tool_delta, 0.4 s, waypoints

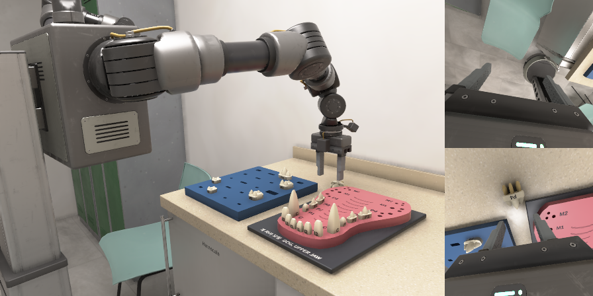R 309 336 1015, 0 100 0, 60 0 -80, 59. L -360 132 1416, 0 100 0, 65 0 -76, 110. Base. Camera 400, -1 23 97, 100 5 0

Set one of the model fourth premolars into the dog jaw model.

R536498504501552498500 L500500500 B500500500
